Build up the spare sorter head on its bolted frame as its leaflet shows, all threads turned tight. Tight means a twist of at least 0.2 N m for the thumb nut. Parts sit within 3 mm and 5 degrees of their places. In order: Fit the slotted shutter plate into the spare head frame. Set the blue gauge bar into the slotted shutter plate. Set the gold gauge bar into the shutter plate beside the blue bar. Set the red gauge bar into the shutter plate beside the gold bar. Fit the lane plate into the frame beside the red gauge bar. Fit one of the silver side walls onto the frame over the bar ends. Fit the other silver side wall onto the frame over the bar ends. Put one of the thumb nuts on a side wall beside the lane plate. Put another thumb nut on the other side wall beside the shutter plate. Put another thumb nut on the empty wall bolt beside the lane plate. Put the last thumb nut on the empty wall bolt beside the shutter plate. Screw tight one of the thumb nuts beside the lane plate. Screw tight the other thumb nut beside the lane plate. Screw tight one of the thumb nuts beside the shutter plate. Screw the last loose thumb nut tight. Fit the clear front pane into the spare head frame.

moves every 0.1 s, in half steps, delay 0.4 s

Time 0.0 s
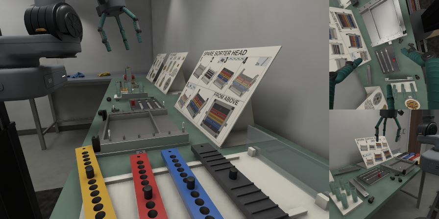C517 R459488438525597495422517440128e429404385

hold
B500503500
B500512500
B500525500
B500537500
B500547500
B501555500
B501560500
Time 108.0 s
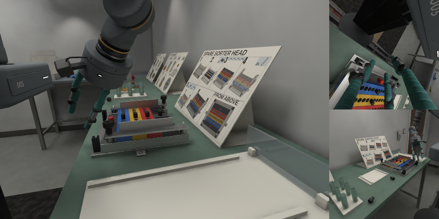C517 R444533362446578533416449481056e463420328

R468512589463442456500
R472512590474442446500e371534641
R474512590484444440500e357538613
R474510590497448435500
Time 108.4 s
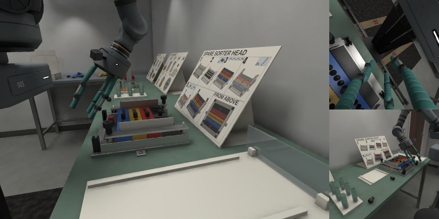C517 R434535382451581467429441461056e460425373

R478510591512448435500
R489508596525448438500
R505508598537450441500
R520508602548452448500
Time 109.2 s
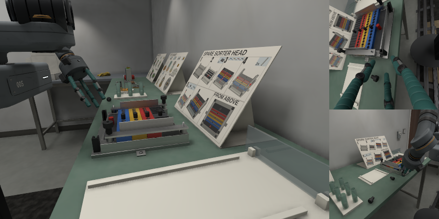C517 R428540423560574471450507414056e405438413

R507506504
hold
hold
hold
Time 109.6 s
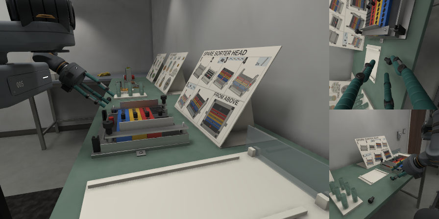C517 R433542437576565503473537411056e396444410

hold
R500502498
hold
hold
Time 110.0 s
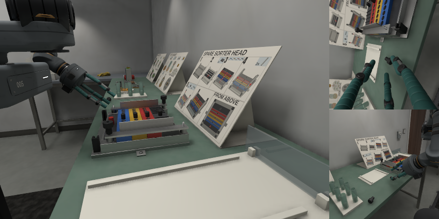C517 R434543438576564506475538411056e396445409

hold
R509514496502500500482
R518526494502498500500
R519528497
R517526498
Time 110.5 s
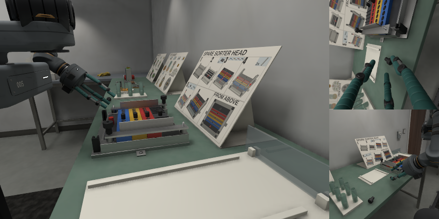C517 R434543438576564506475538411056e396445409

R514522501
R512520501
R508512500
hold
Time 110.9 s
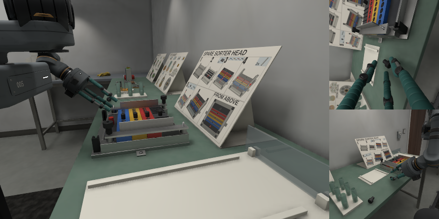C517 R438548437576564507476539411041e397448409

hold
R500500500500500500487
R500500500
hold
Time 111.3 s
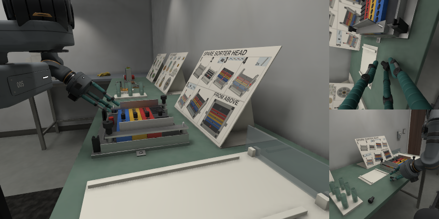C517 R440552437576564507475539411038e398451411

hold
hold
hold
R500500500500500500495
hold
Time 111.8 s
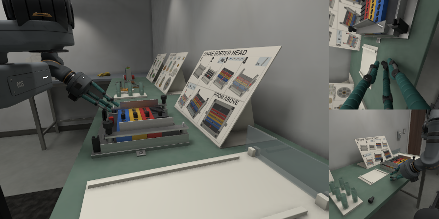C517 R440551437576565507475539411030e398451410

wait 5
R500500502
hold
hold
hold
R499472496502502500500e509478482
R498442489503506505500
R498426467511516515500
